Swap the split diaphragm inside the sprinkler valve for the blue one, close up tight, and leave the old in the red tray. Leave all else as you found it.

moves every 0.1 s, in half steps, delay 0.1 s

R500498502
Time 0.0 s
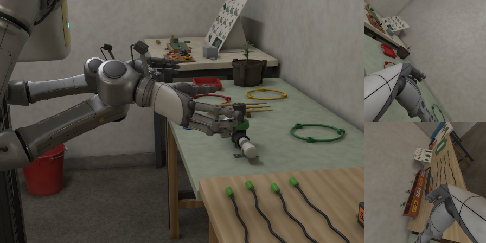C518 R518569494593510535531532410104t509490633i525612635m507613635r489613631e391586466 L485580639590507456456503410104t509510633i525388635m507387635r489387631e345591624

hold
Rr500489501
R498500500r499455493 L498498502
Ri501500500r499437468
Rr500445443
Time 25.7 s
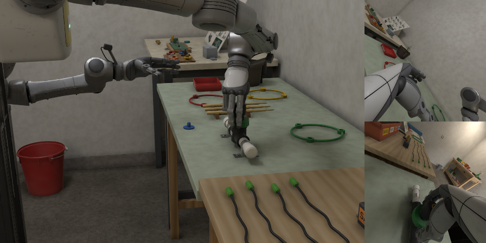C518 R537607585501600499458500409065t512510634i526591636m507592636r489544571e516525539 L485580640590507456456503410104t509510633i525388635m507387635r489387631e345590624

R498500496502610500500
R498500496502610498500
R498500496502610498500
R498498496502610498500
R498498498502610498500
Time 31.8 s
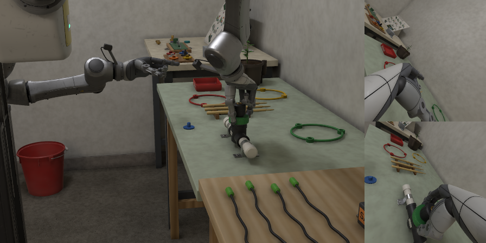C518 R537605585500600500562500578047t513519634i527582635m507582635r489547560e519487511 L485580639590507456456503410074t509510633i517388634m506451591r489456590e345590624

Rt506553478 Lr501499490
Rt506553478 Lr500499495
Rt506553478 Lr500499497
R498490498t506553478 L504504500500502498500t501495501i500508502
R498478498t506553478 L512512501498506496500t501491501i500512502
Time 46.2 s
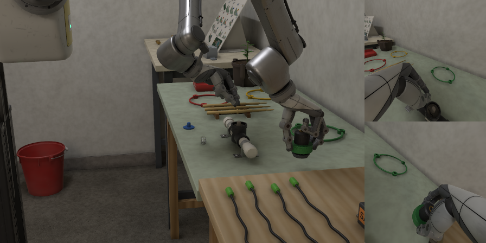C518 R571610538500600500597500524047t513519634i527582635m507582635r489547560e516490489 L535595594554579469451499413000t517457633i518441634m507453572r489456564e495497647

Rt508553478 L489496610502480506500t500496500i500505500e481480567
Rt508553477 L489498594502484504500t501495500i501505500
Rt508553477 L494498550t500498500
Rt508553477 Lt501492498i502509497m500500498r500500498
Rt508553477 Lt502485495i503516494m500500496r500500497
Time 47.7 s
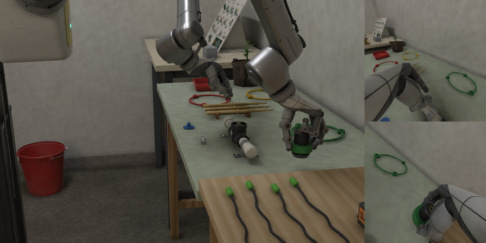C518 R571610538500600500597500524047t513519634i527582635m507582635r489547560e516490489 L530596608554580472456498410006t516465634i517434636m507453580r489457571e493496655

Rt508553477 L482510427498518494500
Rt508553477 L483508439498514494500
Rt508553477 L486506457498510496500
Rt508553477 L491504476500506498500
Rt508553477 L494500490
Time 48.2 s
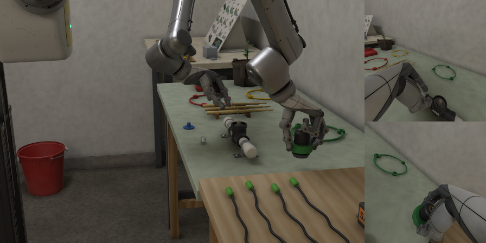C518 R571610538500600500597500524047t513519634i527582635m507582635r489547560e516490489 L527598592553577465445500416008t516467634i517433636m507453580r489456571e495500645

Rt508553477
Rt508553477 L498498502
Rt508553477
Rt508553477 Lt500499500
Rt508553477
Rt508553477
Rt508553477
Rt508553477
Rt508553477
Rt508553477 L500500500
Rt508553477 L506504494
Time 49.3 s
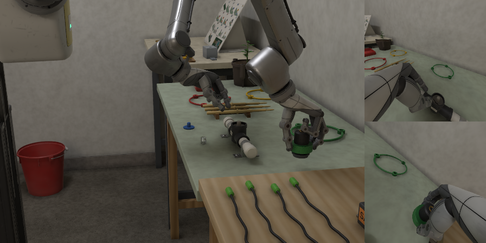C518 R571610538500600500597500524047t513519634i527582635m507582635r489547560e516490489 L527598591553577465444500417007t516466634i517433636m507453580r489456571e495501644

Rt508553477 L515512489
Rt508553477 L527520481
Rt508553477 L535526478
Rt508553477 L529528479
Rt508553477 L517528487
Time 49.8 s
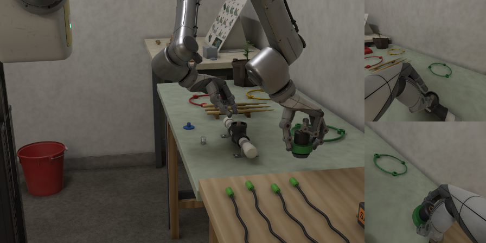C518 R571610538501600500597500524047t513519634i527582635m507582635r489547560e516490489 L533603587553577465444500417007t516466634i517433636m507453580r489456571e496505641

Rt508553477 L506522494
Rt508553477 L500514500
Rt508553477 L498510502t500501501
Rt508553477 L500510504500500500500
Rt508553477 L500510504
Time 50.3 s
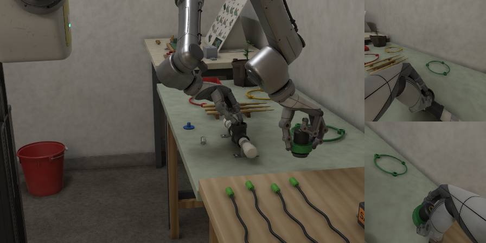C518 R571609538501600500597499524047t513519634i527582635m507582635r489547560e516490489 L535607584553577464444500417005t516464633i517433636m507453580r489456571e496509639

Rt508553477
Rt508553477 Lt500503501
Rt508553477
Rt508553477 L500506504t499504502
Rt508553477 L500500504
Rt508553477 L500496502
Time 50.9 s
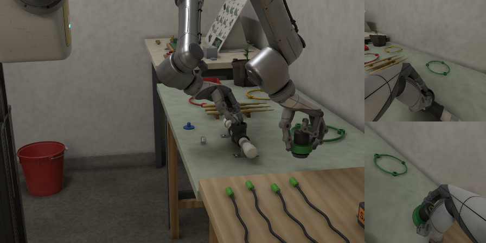C518 R571610538500600500597500524047t513519634i527582635m507582635r489547560e516490489 L535607585553577464444499417006t516465635i517433636m507453580r489456571e496508639

Rt508553477 L498492500
Rt508553477 L498490500e500494494
Rt508553477 Lt500499499e500494494
Rt508553477 L496496502
Rt508553477 Lt500498499
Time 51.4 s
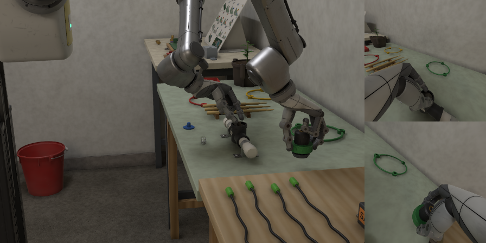C518 R571610538500600500597500524047t513519634i527582635m507582635r489547560e516490489 L536606585553577464444500417008t516467635i517433636m507453580r489456571e496507639

Rt508553477
Rt508553477 Lt500499500
Rt508553477 Lt502492498i501506498m500500499r500500499
Rt508553477 Lt500498500i500501500m500500501r500500501
Rt508553477 Lt501492498i501506498m500500499r500500499
Rt508553477 Lt502487496i502512496m500500497r500500497
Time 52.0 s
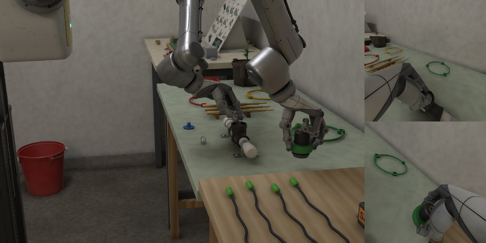C518 R571610538500600500597500524047t513519634i527582635m507582635r489547560e516490489 L536606585553577465444500417001t517461634i517436635m507453580r489456571e496507639

Rt508553477 Lt500503501i500498501m499500500r500500501
Rt508553477 Lm500500501r500500501
Rt508553477 Lt498510502i498491502m500500502r500500502
Rt508553477
Rt508553477
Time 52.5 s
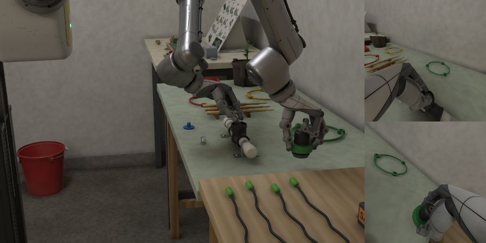C518 R571610538500600500597500524047t513519634i527582635m507582635r489547560e516490489 L536606585553577465444500417005t516464634i517434635m507453580r489457571e496507639

Rt508553477
Rt508553477
Rt508553477
Rt508553477 L498498504
Rt508553477
Rt508553477
Rt508553477
Rt508553477
Rt508553477
Rt508553477
Rt508553477 L498500502
Rt508553477 L498506502
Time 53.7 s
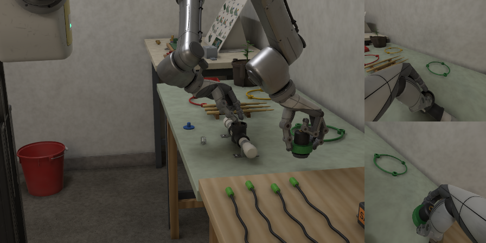C518 R571610538500600500597500524047t513519634i527582635m507582635r489547560e516490489 L536606585553577465444500417007t516465634i517433635m507453580r489456571e496507639

Rt508553477 L498510502
Rt508553477 L498512500
Rt508553477 L498510500
Rt508553477 L496506502
Rt508553477 Lt499504501i500499501
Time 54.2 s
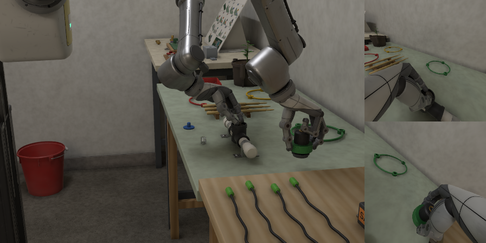C518 R571610538501600500597500524047t513519634i527582635m507582635r489547560e516490489 L536608585553577464444500417003t517462633i517434635m507453580r489456571e496509638

Rt508553477 Lt499505501
Rt508553477 Lt499506501
Rt508553477 Lt500502501i500501500
Rt508553477 Lt500499501i500504500
Rt508553477 Li500505500
Rt508553477 Lt500502501i500501500
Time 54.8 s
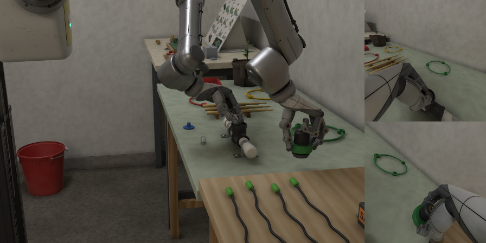C518 R571610538500600500597500524047t513519634i527582635m507582635r489547560e516490489 L536608585553577464444500417001t517461634i517436636m507453580r489456571e496509639

Rt508553477 Lt500496498i501507497m500500499r500500499
Rt508553477 Lt500489496i502513495m500500496r500500497
Rt508553477 Lt501486495i503516494
Rt508553477 Lt501486495r500500497
Rt508553477 Lt501486495i503515494m500500497r500500497
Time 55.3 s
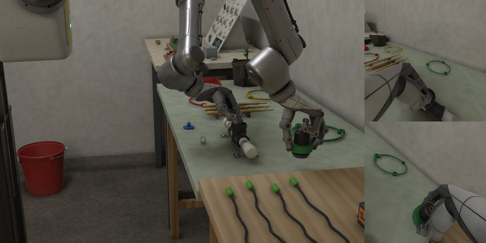C518 R571610538500600500597500524047t513519634i527582635m507582635r489547560e516490489 L536608585553577464444500417000t517460633i517437635m507452577r489456569e496509638

Rt508553477 Lt501487496i502515495m500500497r500500497
Rt508553477 Lt500492498i501510497m500500497r500500497
Rt508553477 Lt500495499i500506498m500500497r500499497
Rt508553477 Lt500493498i501508497m500500497r500499497
Rt509553477 L498496500t501490497i502511496m500500497r500499497
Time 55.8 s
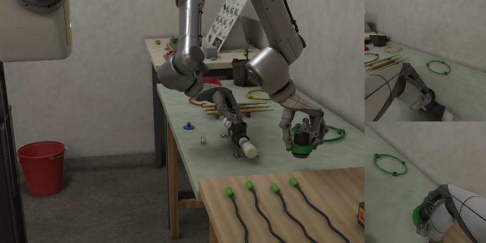C518 R571610538501600500597500524047t513519634i527582635m507582635r489547560e516490489 L536608585553577465444500417000t517460634i517437635m507452572r489456564e496509638

Rt509553477 L498488500t500488496i502513495m500500497
Rt509553477 L496478500t500491497i501510497m500500497r500499498
Rt509553477 L496466502t500495498i501506498m500499498
Rt509553477 L497456512500498500500t500495498r500499499
Rt509553477 L496446534500492502500t500495498
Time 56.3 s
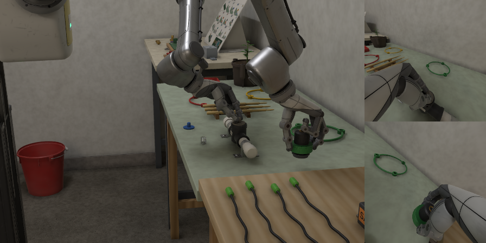C518 R571610538500600500597500524047t513519634i527582635m507582635r489547560e516490489 L536604585553577465444500417000t517460634i517437635m507452568r489455561e496506639

Rt509553477 L493448558500486506500t500494498r500499500
Rt509553477 L492464584502482506500t500492498i501507498
Rt509553477 L489482602502482506500t500490497i501509497
Rt509553477 L489492606502482504500t501489497i502510497
Rt509553477 L489496608502480504500t500493498i501508498e481484561
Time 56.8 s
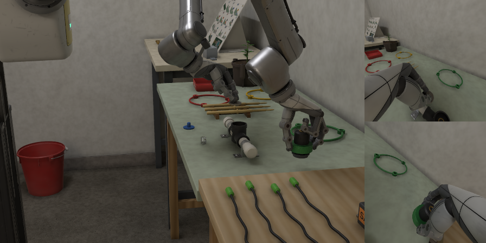C518 R571610538500600500597500524047t513519634i527582635m507582635r489547560e516490489 L534594602554580472455499411000t517460634i517437635m507451568r489453560e493495653

Rt509553477 L489498608502480504500t500494498i501507498
Rt509553477 L491498606502482504500t500493497i501509497
Rt509553477 L489498608502482504500t500494498i501506498
Rt509553477 L489498608502480504500t500494498
Rt509553477 L489498606502480504500t500494498
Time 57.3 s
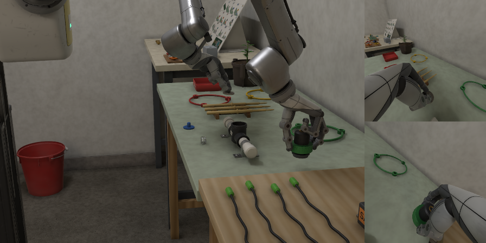C518 R571610538500600500597500524047t513519634i527582635m507582635r489547560e516490489 L532594635555582483473498404000t517461633i517437635m507451568r489453560e485490674

Rt509553477 L489500608502480502500t500494498e467490552
Rt509553477 L489500606502480502500
Rt509553477 L489498606504480502500
Rt509553477 L489496606502480500500
Rt509553477 L489498606502480500500
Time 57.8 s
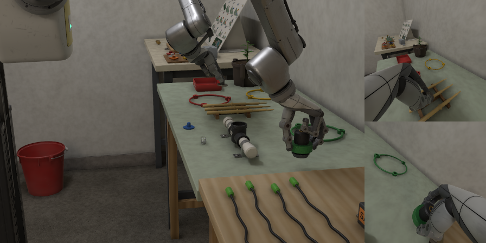C518 R571610538500600500597500524047t513519634i527582635m507582635r489547560e516490489 L530594661555583493489499401000t517461633i517437635m507451568r489453561e477487687

Rt509553477 L489498606502480500500
Rt509553477 L489498606502482500500e464496538
Rt509553477 L489498606502482500500e466494532
Rt509553477 L489498604502480498500t500494499
Rt509553477 L489498604502480498500t500494499
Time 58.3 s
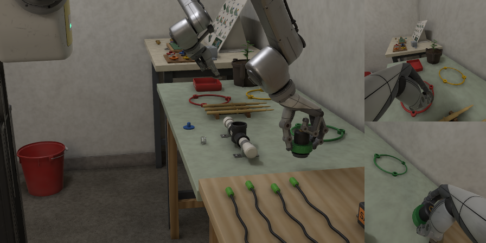C518 R571609538501600500597500524047t513519634i527582635m507582635r489547560e516490489 L527594690555584504507500400000t517461633i517437635m507451568r489453561e466486699

Rt509553477 L489498606502480498500
Rt509553477 L489498606502480498500t501493498i501507498
Rt509553477 L489498604502482496500t501493498e475506521
Rt509553477 L489496604502482496500e479508517
Rt509553477 L489498604502480496500t501492498i501508498e483514515
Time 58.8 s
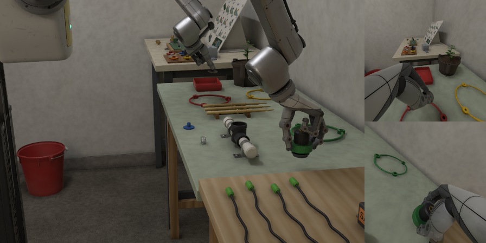C518 R571609538501600500597500524047t513519634i527582635m507582635r489547560e516490489 L525594720555582515525501403000t517461634i517437635m507451568r489453561e456487707

Rt509553477 L489500604502480494500t501491497i501508497e483520515
Rt509553477 L489504604502482494500t501492497e489524512
Rt509553477 L487514601502480494500t501491497i502510497
Rt509553477 L490526592502480494500t501489496i502512496
Rt509553477 L493546570502482494500t501487496i502513496
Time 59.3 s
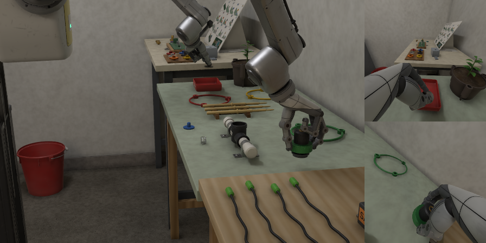C518 R571609538501600500597500524047t513519634i527582635m507582635r489547560e516490489 L523596749555580526542501409000t517460634i517437635m507451568r489453561e451491711

Rt509553477 L494556548502484494500t501485495i502515495
Rt509553477 L497546526502488496500t501484495i502516494
Rt509553477 L498528510t501485495i503516494
Rt509553477 L498510500500498498500t501486495i503515494
Rt509553477 L496500498t501491497i502510497m500500499
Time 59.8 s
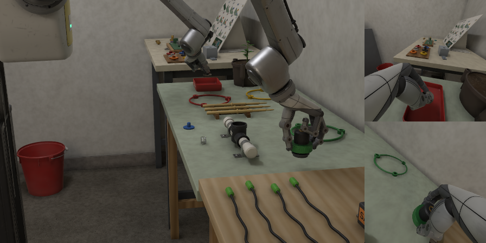C518 R571610539501600499597500524047t513519634i527582635m507582635r489547560e516490489 L522608762554577534553500415000t517460634i517437635m507451568r489453561e454504710

Rt509553477 Lt500494498i500506498
Rt509553477 Lt500494498m499500500
Rt509553477 Lm500500501
Rt509553477 Lt500494498i501507498
Rt509553477
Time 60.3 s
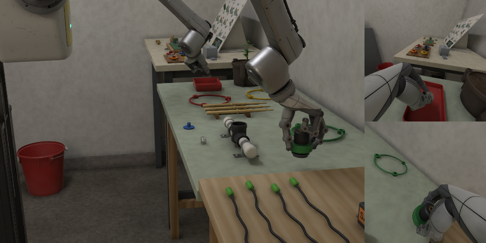C518 R571610538501600500597500524047t513519634i527582635m507582635r489547560e516490489 L522608762554577534553500415000t517460634i517437636m507451568r489453561e454505710

Rt509553477
Rt509553477 L498496496
Rt509553477 L498494494
Rt509553477
Rt509553477
Rt509553477 L498498498
Rt509553477
Rt509553477 L500500502
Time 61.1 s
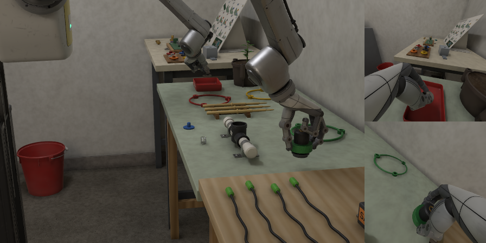C518 R571609538501600500597500524047t513519634i527582635m507582635r489547560e516490489 L522608761554577534553500415000t517460634i517437636m507451568r489453561e454505710

Rt509553477 L506502508
Rt509553477 L513510519
Rt509553477 L521518529
Rt509553477 L521526531t500493498i501508498
Rt509553477 L513528521t501491497i502510497
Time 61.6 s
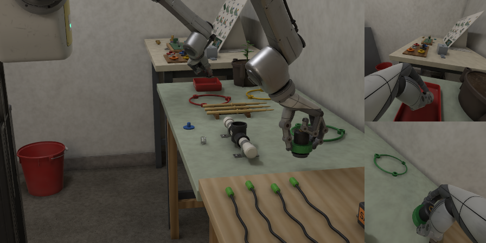C518 R571609538501600500597500524047t513519634i527582635m507582635r489547560e516490489 L526612767554577534553500415000t517460634i517437636m507451568r489453561e456510709

Rt509553477 L506528510t501489496i502511496
Rt509553477 L500526502t501487496i502513495
Rt509553477 L496524498t500493498i501507497m500500499
Rt509553477 L498520496t500494498i501506498
Rt509553477 L498512498t500494498m499500500
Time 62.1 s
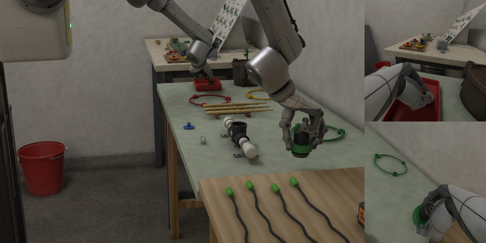C518 R571609538501600500597500524047t513519634i527582635m507582635r489547560e516490489 L527620769554577534553500415000t517460634i517437635m507451568r489453561e459519705

Rt509553477 Lt500493498m500500501
Rt509553477 Lt500493498
Rt509553477
Rt509553477
Rt509553477 Lt500497499i500504499
Rt509553477 Lt500501500i500501500
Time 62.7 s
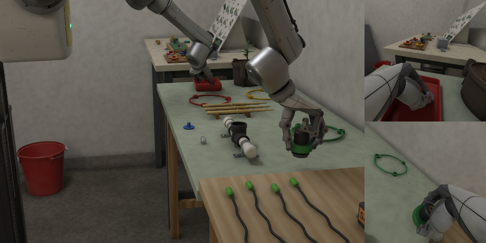C518 R571609538501600500597500524047t513519634i527582635m507582635r489547560e516490489 L527621769554577534553500415000t517460634i517437635m507451569r489453561e459522705

Rt509553477 Li500499500
Rt509553477
Rt509553477 Lt500501500i500499500
Rt509553477 Li500499500
Rt509553477 Lt499505500i499495500
Rt509553477 Lt499504500
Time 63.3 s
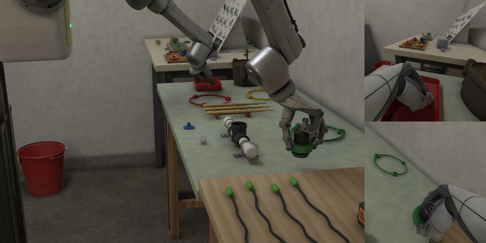C518 R571609538501600500597500524047t513519634i527582635m507582635r489547560e516490489 L527621769554577534553500415003t516462634i517435636m507451569r489453561e459521705

Rt509553477 Lt499504500m500502504r500502505
Rt509553477 Lm500501504r500501506
Rt509553477 L496490498t500502500m499501508r500501506
Rt509553477 L496478498r500501506
Rt509553477 L498462496m500499504
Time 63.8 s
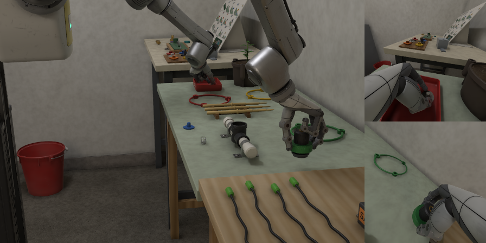C518 R571609538501600500597500524047t513519634i527582635m507582635r489547560e516490489 L527621769554577534553500415010t516467634i516430636m507453573r489455566e459521705

Rt509553477 L496448494500502500500m500500502r500501503
Rt509553477 L493430486500506502500m500500502r500501502
Rt509553477 L487414469500510504500m500500502e481416521
Rt509553477 L483414447500514504500m500500502e477408517
Rt509553477 L476428425498518504500m500500502
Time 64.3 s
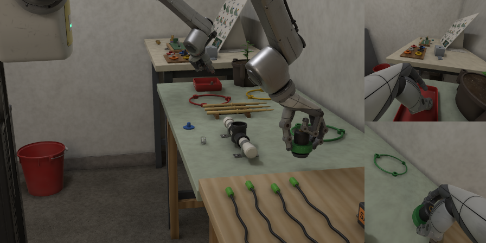C518 R571609539500600499597500524047t513519634i527582635m507582635r489547560e516490489 L526603764555578531549501413011t516468634i516430636m507453579r489457571e453499711

Rt509553477 L470450408498518504500
Rt509553477 L469472398498518504500
Rt509553477 L469486394500518504500
Rt509553477 L469494392500518504500
Rt509553477 L467498392498516504500e506482492
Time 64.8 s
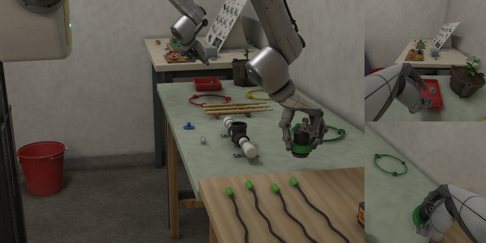C518 R571609538500600500597500524047t513519634i527582635m507582635r489547560e516490489 L519594742556580522535501406011t516468634i516430636m507453580r489457572e447488713

Rt509553477 L467500390498516502500e515490489
Rt509553477 L467500390500518502500e517494489
Rt509553477 L467500392500518502500e523500487
Rt509553477 L467500392498516502500e529502483
Rt509553477 L467500392498516502500
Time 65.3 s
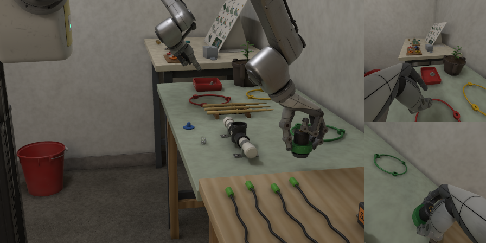C518 R571609538500600500597500524047t513519634i527582635m507582635r489547560e516490489 L510594712557581512519501402011t516468634i516430636m507453580r489457572e449485711

Rt509553477 L467500394498518500500
Rt509553477 L467498394498518500500
Rt509553477 L467498394500516500500e552520464
Rt509553477 L467500394500516500500e558522459
Rt509553477 L469500392498518498500e558532453
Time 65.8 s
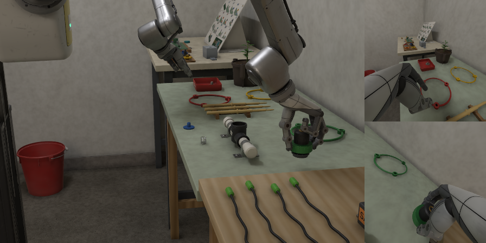C518 R571609538501600500597500524047t513519634i527582635m507582635r489547560e516490489 L501594681558581502502500400011t516468634i516430636m507453580r489457572e462489702

L469500394498518498500
L467502394500518498500
L467504394500516498500
L467514396498516498500e564558423
L469526400498518496500e573550393
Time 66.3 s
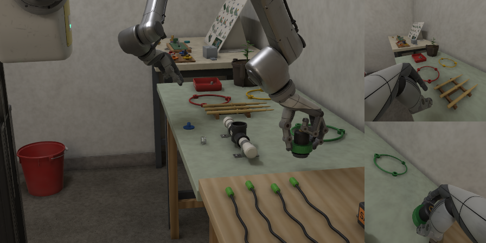C518 R571609538501600500597500524047t513519634i527582635m507582635r489547560e516490489 L494594654559580493488500401011t516468634i516430636m507453580r489457572e476499690

L472544413498520496500e568550375
L479562437500516496500e543564402
L486562461500512498500e517562445
L489546479500508500500
L492526492498506500500
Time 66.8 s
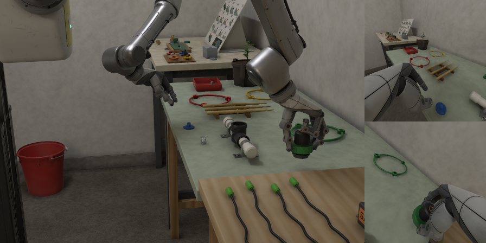C518 R571610538500600500597500524047t513519634i527582635m507582635r489547560e516490489 L488607634560579484473500404011t516468634i516430636m507453580r489457572e489515665

hold
L498500500500500500500
hold
hold
hold
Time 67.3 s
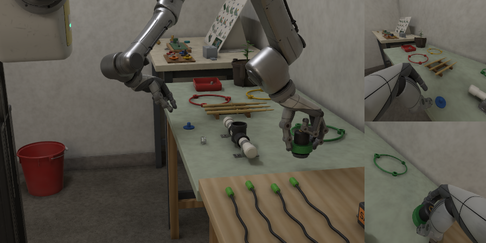C518 R571610538500600500597500524047t513519634i527582635m507582635r489547560e516490489 L487610632559578482471500404011t516468634i516430636m507453580r489457572e489519663

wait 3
L498500502
L498502504
hold
hold
L496498502
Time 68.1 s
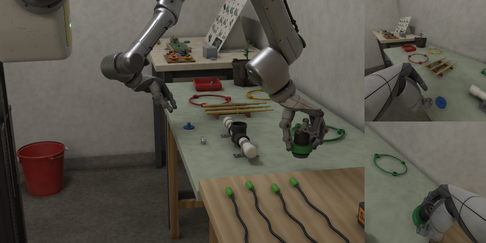C518 R571610538500600500597500524047t513519634i527582635m507582635r489547560e516490489 L487610633559578482471500404011t516468634i516430636m507453580r489457572e489519664

hold
L500500500i500503500
L506504498i500503499
L514508493t500494499i501508498m500500499r500500499
L527516487t500498501i500501500m499500500r500499500
L539522484t500497499i500503499m500500499r500500499
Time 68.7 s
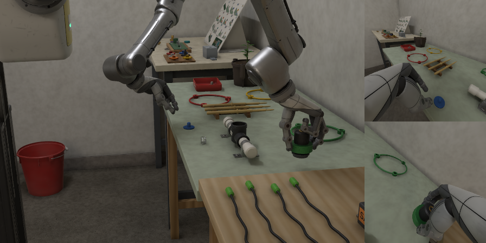C518 R571610538501600500597500524047t513519634i527582635m507582635r489547560e516490489 L490612632559578482471500404006t516466634i517435634m507453580r489457571e489519663

L541526484t500492498i501508498m500500497r500499497
L537526486t500501500i500498500m500500501r500500501
L525524489m500500501r500500501
L510524494i499493502m500500502
L502520498
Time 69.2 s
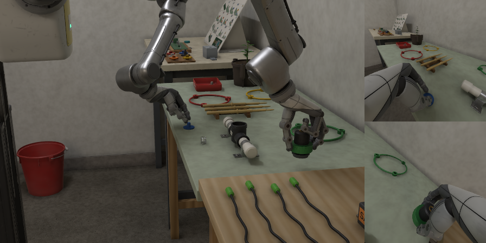C518 R571610538500600500597500524047t513519634i527582635m507582635r489547560e516490489 L499620628559578482471500404006t516465634i517434635m507453580r489456571e490522660

L500516500
hold
L498502502
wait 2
Lt500499500i500502500
Lt501495500i501505500
